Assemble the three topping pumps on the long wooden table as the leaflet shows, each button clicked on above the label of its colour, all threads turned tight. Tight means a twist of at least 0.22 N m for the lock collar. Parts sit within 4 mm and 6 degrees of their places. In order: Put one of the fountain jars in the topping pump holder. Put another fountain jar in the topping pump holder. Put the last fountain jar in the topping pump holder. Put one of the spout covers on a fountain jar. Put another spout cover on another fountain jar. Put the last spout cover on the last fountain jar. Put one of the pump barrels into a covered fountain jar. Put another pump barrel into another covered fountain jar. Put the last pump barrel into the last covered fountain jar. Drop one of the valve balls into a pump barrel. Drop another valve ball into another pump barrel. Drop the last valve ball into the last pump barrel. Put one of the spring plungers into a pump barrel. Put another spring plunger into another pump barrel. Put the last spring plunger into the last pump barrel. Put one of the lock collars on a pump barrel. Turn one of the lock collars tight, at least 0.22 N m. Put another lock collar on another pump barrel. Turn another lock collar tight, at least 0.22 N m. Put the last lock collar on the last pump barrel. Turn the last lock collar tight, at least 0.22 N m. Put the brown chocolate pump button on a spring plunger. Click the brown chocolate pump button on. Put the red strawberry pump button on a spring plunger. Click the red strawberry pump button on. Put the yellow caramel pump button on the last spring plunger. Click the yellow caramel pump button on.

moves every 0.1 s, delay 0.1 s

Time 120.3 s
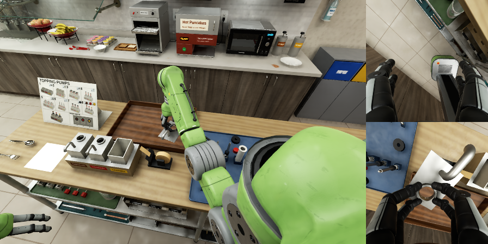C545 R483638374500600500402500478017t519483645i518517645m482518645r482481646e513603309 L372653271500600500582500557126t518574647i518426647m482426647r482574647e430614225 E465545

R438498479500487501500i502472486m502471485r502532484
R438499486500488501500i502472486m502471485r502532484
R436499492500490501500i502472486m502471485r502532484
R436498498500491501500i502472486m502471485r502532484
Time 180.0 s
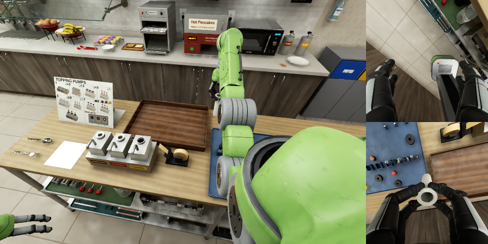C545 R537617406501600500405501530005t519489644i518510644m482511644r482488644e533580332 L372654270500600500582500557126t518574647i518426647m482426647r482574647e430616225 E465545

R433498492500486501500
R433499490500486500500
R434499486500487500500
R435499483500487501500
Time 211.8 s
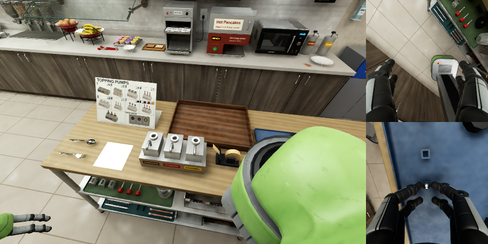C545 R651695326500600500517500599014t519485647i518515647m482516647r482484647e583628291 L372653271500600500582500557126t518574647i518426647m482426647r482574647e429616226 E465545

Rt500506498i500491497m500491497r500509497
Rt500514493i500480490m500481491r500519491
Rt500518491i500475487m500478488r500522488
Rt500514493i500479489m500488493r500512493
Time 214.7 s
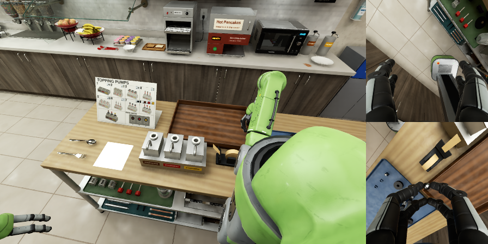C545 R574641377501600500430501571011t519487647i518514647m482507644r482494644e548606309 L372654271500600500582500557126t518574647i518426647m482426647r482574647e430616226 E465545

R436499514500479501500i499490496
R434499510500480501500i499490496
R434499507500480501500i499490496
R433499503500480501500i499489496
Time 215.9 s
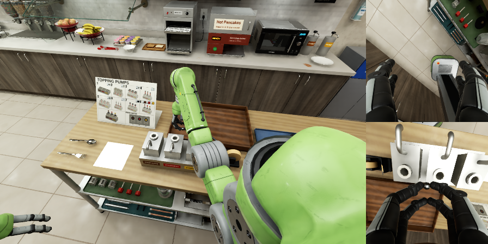C545 R494642381500600500400500494011t519487647i518514647m482507644r482494644e517607313 L372654271500600500582500557126t518574647i518426647m482426647r482574647e430616225 E465545

R489516498501496501500
R498512499
R501506499
hold
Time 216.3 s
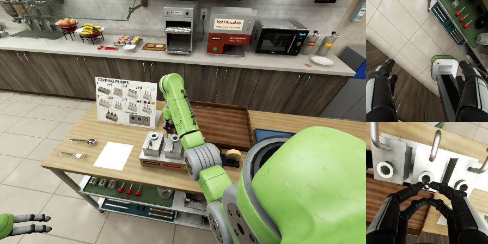C545 R489648381500600500401500489011t519487647i518514647m482507644r482494644e515611313 L372654271500600500582500557126t518574647i518426647m482426647r482574647e430616225 E465545

R501500499
Rt500507497i499490496r500502499
hold
hold
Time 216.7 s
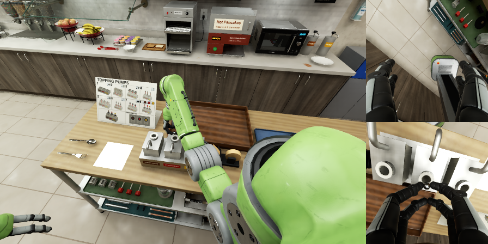C545 R489648381500600500401500489011t519487647i518514647m482507644r482494644e515611313 L372654271500600500582500557126t518574647i518426647m482426647r482574647e430616225 E465545

Ri499489496
Rt500508497i499488496m500497499r500503499
Ri499488496
Ri499488496
Ri499489496
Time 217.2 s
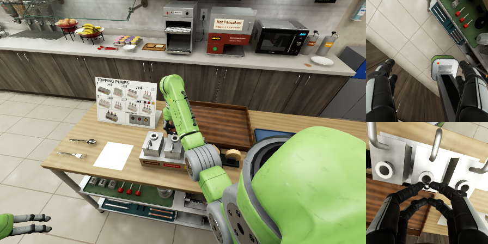C545 R489648381500600500401500489011t519487647i518514647m482507644r482494644e515611313 L372654271500600500582500557126t518574647i518426647m482426647r482574647e430616225 E465545

R502499498i499489496
Rt500507497i499489496m500498499r500502499e502475495
Ri499490496
Ri499490496e501475496
Ri499490496e501475496
Ri499489495
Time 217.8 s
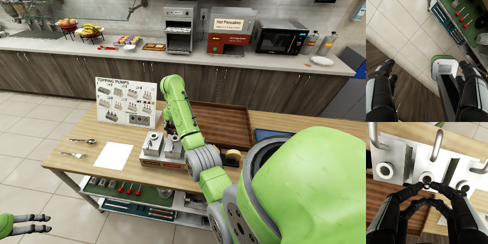C545 R490648381500600500401500489011t519486647i518514647m482507644r482494644e516611312 L372654271500600500582500557126t518574647i518426647m482426647r482574647e430616225 E465545

R500499499i499489495
R500500499i499489496
R500505499t500509497i499488496m500496499r500504499
R500511500i499488495m500496498r500504498e500504501
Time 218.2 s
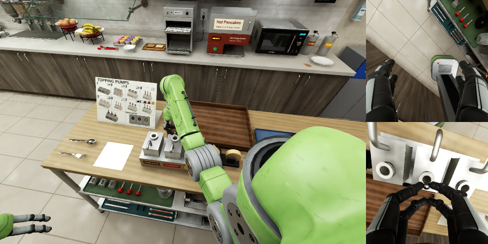C545 R489649381500600500401500489011t519486647i518513647m482507644r482494644e516612313 L372654271500600500582500557126t518574647i518426647m482426647r482574647e430616225 E465545

R500514500i499487495e500504500
R500513499499500500500t500508497i499488496e500505500
R501510498t500507497i499490496m500498499r500502499
R501505499i498490496m500499499r500501499
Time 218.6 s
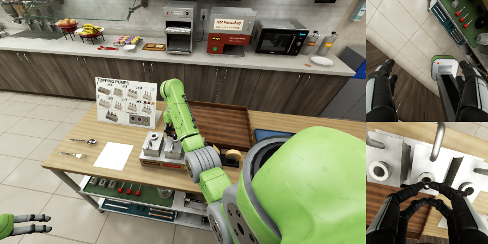C545 R489654381500600499401500489011t519487647i518514647m482507644r482494644e516614312 L372653271500600500582500557126t518574647i518426647m482426647r482574647e430616225 E465545

R501501499501500500500t500506497i498491496m500499500r500501500
R500500499i498491497r500501500
Rt500508497i498489496m500497499r500503499
Rt500509497i498487495m500495498r500505498
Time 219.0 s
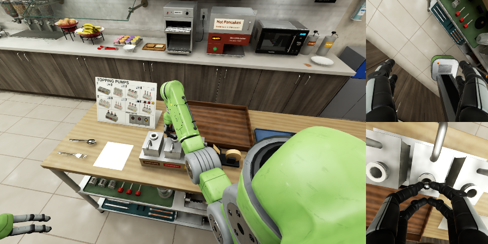C545 R489655381500600500401500489011t519486646i518514647m482507644r482493644e516615312 L372653271500600500582500557126t518574647i518426647m482426647r482574647e430616225 E465545

Rt500510496i498486494m500494497r500506497
Ri498486495m500495498r500505498
Rt500508497i498487495m500496498r500504498
Ri498488495m500497499r500503499
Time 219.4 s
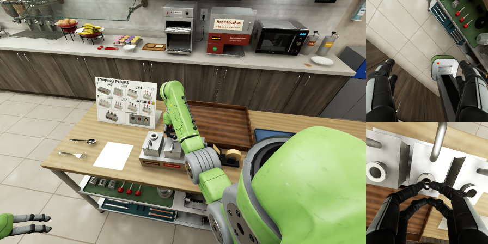C545 R489655381500600500401500489011t519487647i518514647m482506644r482494644e516615312 L372653271500600500582500557126t518574647i518426647m482426647r482574647e430616225 E465545

Rt500506498i499491497m500498499r500502499
Rt500502499i500497499m500499500r500501500
Rt500499500i500501500m500501500r500499500
Ri500501500m500501500r500499500
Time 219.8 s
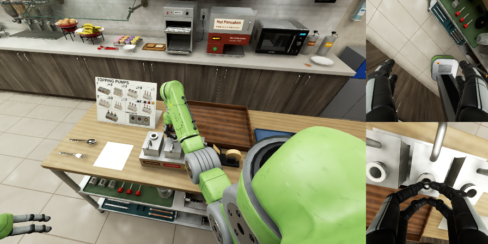C545 R489655381500600500401500489012t519486647i518514647m482507644r482493644e516615312 L372653271500600500582500557126t518574647i518426647m482426647r482574647e430616225 E465545

Rt500498500i500502500m500502500r500498500
Rt500498500i500502500m500503500r500497500
Rt500496500i500504500m500506501r500494501
Rm500507502r500492502
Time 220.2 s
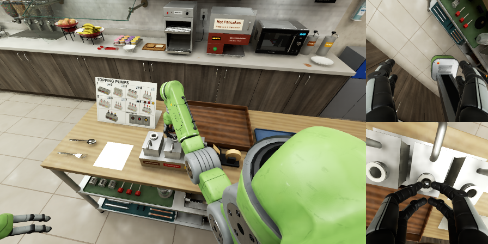C545 R489655381500600500401500489017t519483647i518517647m482510644r482491644e516615312 L372653271500600500582500557126t518574647i518426647m482426647r482574647e430616225 E465545

Rm500507502r500492502
Ri500501499m500505501
R501498499m500504501
R501493499r500498501
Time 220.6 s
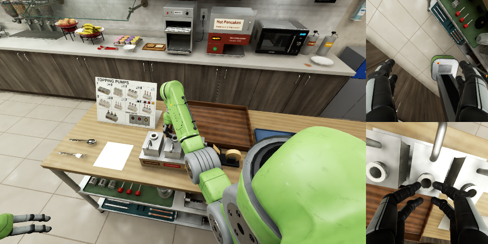C545 R489655381500600500401500489022t519481647i518519647m482517646r482483646e516614312 L372653271500600500582500557126t518574647i518426647m482426647r482574647e430616225 E465545

R501487499
R501487499r500499500e499488502
R501491499
hold
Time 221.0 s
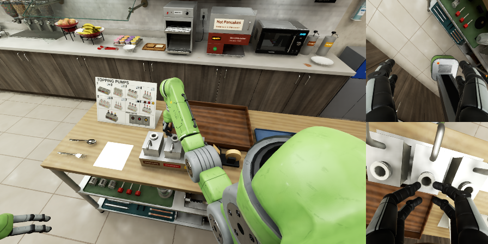C545 R489652381500600500401500489023t519481647i518519646m482519647r482482647e516612312 L372654271500600500582500557126t518574647i518426647m482426647r482574647e430616225 E465545

R500499498
hold
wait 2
R501499499 B503503500
B512512501
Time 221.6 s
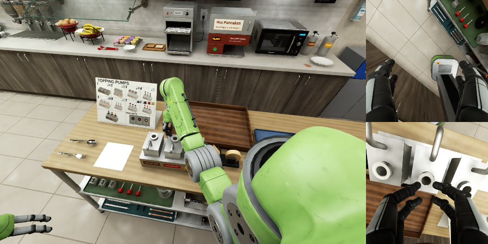C545 R489652381500600500401500489023t519481647i518519646m482519647r482481646e515612312 L372654271500600500582500557126t518574647i518426647m482426647r482574647e430616225 E465545

B522522502
B528528503
B526525503
B517516502
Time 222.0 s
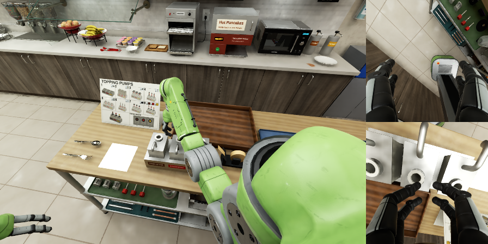C545 R488652381500600500401500489023t519481647i518519646m482519647r482481646e512612313 L371654271499600500582500557126t518574647i518426647m482426647r482574647e426617226 E465545

hold
hold
hold
hold
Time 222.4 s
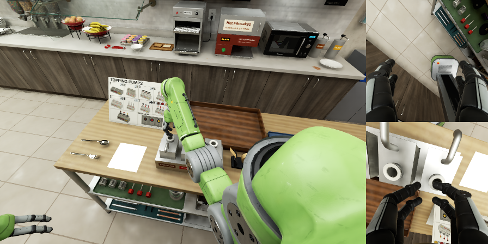C545 R491652381500600500401500489023t519481647i518519646m482519647r482481646e519612311 L374654270500600500582500557126t518574647i518426647m482426647r482574647e434616224 E465545

hold
hold
hold
hold
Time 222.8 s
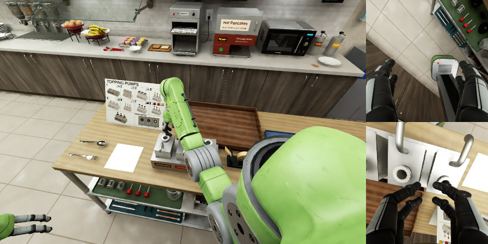C545 R489652381500600500401500489023t519481647i518519646m482519647r482481646e515612313 L372654271500600500582500557126t518574647i518426647m482426647r482574647e429616226 E465545

hold
hold
R518499495500504501500t500498499i500502500m500503500r500497500e507498495 Le499501501
R530500492500508500500
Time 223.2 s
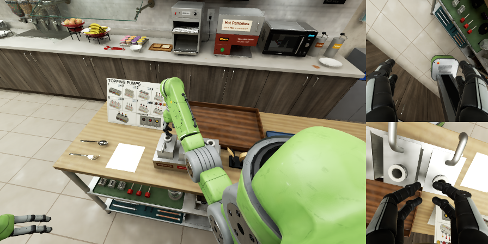C545 R490651381500600500401500489023t519481647i518519646m482519647r482481646e517612311 L372654270500600500582500557126t518574647i518426647m482426647r482574647e430617225 E465545

R544500488500512500500t500498500
R554500485500514500500
R561499485500516500500
R564499487500518500500
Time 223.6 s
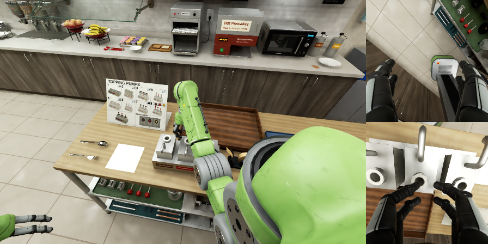C545 R509653376499600501400499506027t519478647i518521646m482521647r482479646e526615303 L372655271500600500582500557126t518574647i518426647m482426647r482574647e430617225 E465545

R566499491499519500500
R567500496499519499500
R566500498499520499500 L500500500
R565500496500521499500
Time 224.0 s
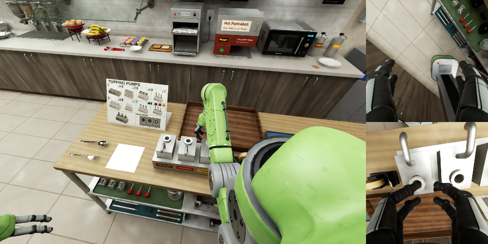C545 R535652374499600501405499533027t519478647i518521646m482522647r482478646e535616301 L372655271500600500582500557126t518574647i518426647m482426647r482574647e429618226 E465545

R564499492500521499500
R564499489500520499500
R564499484500520499500
R563499481500521499500
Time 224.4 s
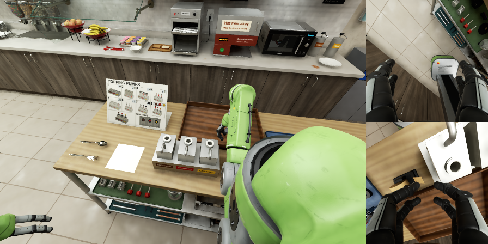C545 R561653370499600501419499558027t519478647i518521646m482522647r482478646e544616299 L372655271500600500582500557126t518574647i518426647m482426647r482574647e430618225 E465545

R562499477500521499500
R559499474500520499500
R557499470500520499500
R556499467500521499500
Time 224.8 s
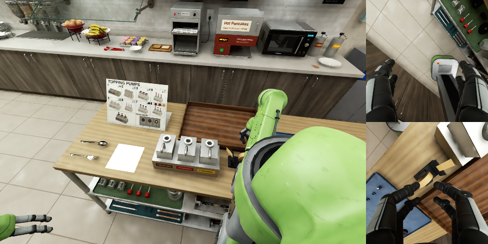C545 R586653361499600501439499579027t519478647i518521646m482522647r482478646e552617297 L372655271500600500582500557126t518574647i518426647m482426647r482574647e429618226 E465545

R555499463499521499500
R553499461499520500500
R552499461500519500500
R553499463500519499500
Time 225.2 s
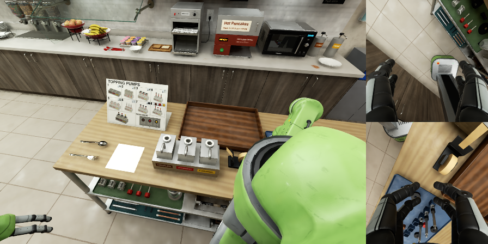C545 R608653346499600501465499594027t519478647i518521646m482522647r482478646e561616293 L372655271500600500582500557126t518574647i518426647m482426647r482574647e429618226 E465545

R554499465500519499500
R555502467500518499500
R551515471500516499500
R543529476499513499500
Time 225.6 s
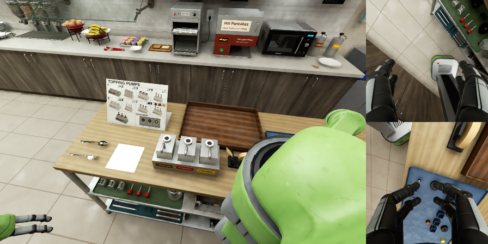C545 R631653333499600501490499600027t519478647i518521646m482522647r482478646e573617291 L372655271500600500582500557126t518574647i518426647m482426647r482574647e429618226 E465545

R527543484500508499500
R512549492500504499500
R501544498
R498531500
